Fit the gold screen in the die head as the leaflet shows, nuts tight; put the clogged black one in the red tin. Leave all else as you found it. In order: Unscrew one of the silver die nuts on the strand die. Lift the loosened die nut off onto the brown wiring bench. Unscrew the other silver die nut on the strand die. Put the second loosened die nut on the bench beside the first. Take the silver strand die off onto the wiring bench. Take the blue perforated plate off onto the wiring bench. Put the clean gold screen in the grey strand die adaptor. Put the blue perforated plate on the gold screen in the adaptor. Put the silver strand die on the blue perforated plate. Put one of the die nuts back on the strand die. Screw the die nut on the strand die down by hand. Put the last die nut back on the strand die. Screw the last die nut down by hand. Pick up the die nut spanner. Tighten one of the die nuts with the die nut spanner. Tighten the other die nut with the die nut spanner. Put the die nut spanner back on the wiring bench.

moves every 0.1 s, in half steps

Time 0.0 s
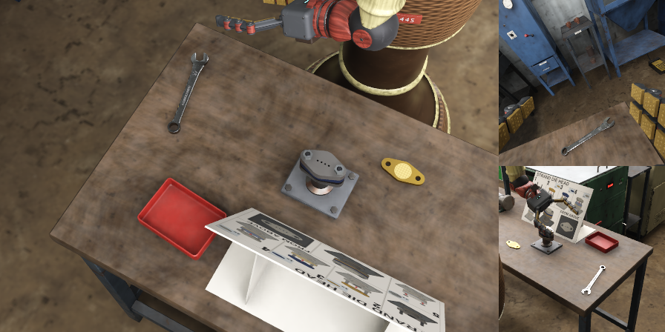C566 R489770455420538547559536572132e556645454

R502498502500500500460
R505498494490500499460
R510498481474502498460
R515498471462504496500
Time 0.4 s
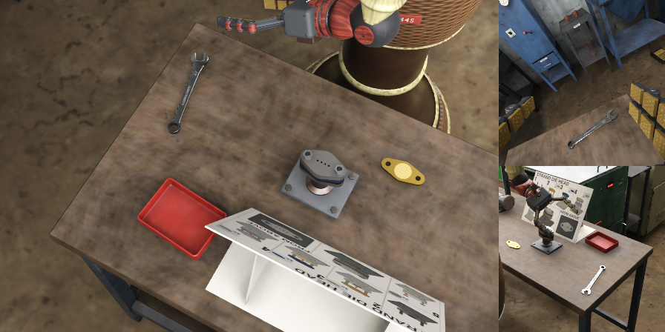C566 R490770452421543543560544567128e558643455

R519498468460504494460
R519498468460504494460
R517498465459506492460
R515498467459508492460
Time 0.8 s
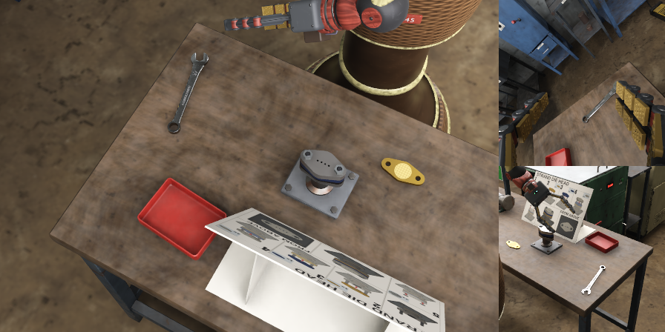C566 R494770445424557532565558550095e561637463

R515498467461508492460
R517500467461508490460
R517500465461510490460
R517500465461512488460
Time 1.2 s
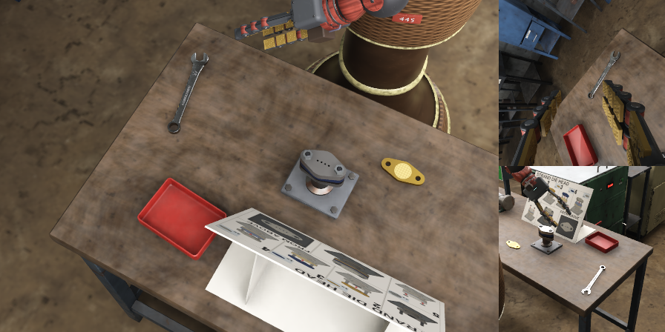C566 R497771438430569519571565528058e564632470

R517504465463512488461
R517504465463514487500
R517506465463516487500
R515504463463516485500
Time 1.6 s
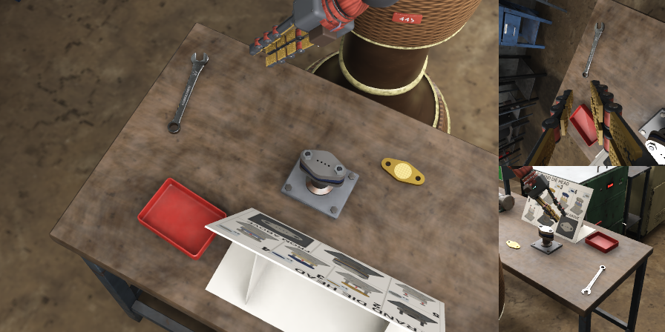C566 R501772431438578507578562504024e565630476

R517508463467518483500
R517508463470520481500
R517512463470522481500
R515512463470522481500
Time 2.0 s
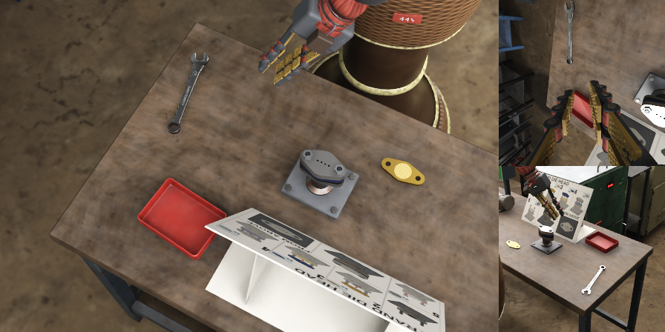C566 R504775423448586498584550480023e565629478

R517514463474524479500
R517516463476526478500
R517518463478528476500
R515520463482528476500
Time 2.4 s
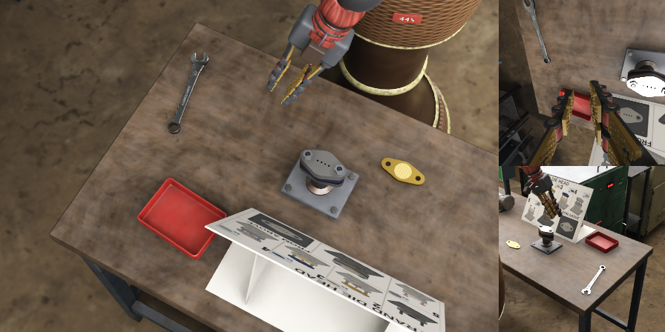C566 R507778416460591492585534460023e562629475

R515520463484528476500
R515524463488530475500
R515524465490532475500
R515528465494532473500
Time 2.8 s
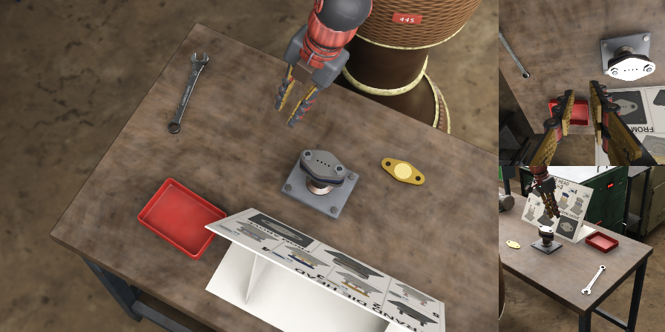C566 R511784407476597492577514438023e556631466

R515528467496532474500
R515530467500532476500
R513530469502532476500
R515530469504532476500
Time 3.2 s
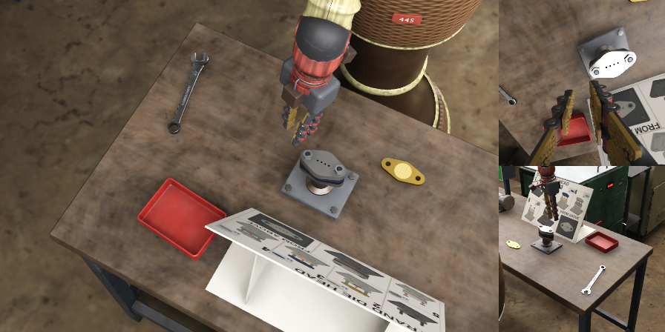C566 R513791400491600497562503422023e549636457

R513526471504530478500
R510518481503520484500
R505506492
R504498500500502498500
